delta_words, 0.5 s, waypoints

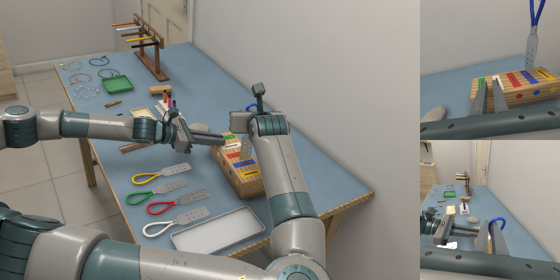R 129 543 861, -7 41 91, 100 0 8, 9. L 71 718 967, 90 31 30, 31 0 -95, 14. Camera 808, 3 60 80, 100 -5 0

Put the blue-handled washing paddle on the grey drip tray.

R left 4 up 10 near 27 tipnear 13 cw 9 tipleft 7 close 9 L left 1 down 5 tipleft 1
